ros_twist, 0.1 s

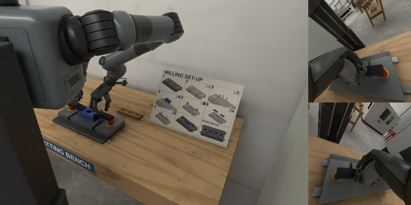R 381 -76 110, 1 0 -100, -62 79 -1, 26, tips 17 26 124, 25 68 125, 6 71 125, -13 41 59. L 450 87 111, 0 0 -100, 100 4 0, 25, tips 16 -25 123, 25 -69 125, 6 -64 124, -13 -41 58. Base. Camera -446 -421 637, 87 9 -49, 11 -99 2

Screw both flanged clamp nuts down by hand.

right_twist: {linear: {x: 0.003, y: -0.008, z: -0.006}, angular: {x: -0.03, y: 0.06, z: 1.71}}
right_gripper: {position: 0.035}
right_thumb: {thumb_x: 0.000, thumb_y: 0.000, thumb_z: 0.000}
right_index: {index_x: -0.005, index_y: -0.013, index_z: 0.007}
right_middle: {middle_x: 0.000, middle_y: 0.000, middle_z: 0.000}
right_ring: {ring_x: 0.001, ring_y: 0.003, ring_z: 0.017}
left_twist: {linear: {x: -0.001, y: 0.003, z: -0.001}, angular: {x: 0.01, y: 0.02, z: 1.78}}
left_gripper: {position: 0.034}
left_thumb: {thumb_x: 0.000, thumb_y: 0.000, thumb_z: 0.000}
left_index: {index_x: 0.000, index_y: 0.000, index_z: 0.000}
left_middle: {middle_x: 0.000, middle_y: 0.000, middle_z: 0.000}
left_ring: {ring_x: 0.001, ring_y: 0.017, ring_z: 0.007}
cmd_vel: {linear: {x: 0.000, y: 0.000}, angular: {z: 0.00}}
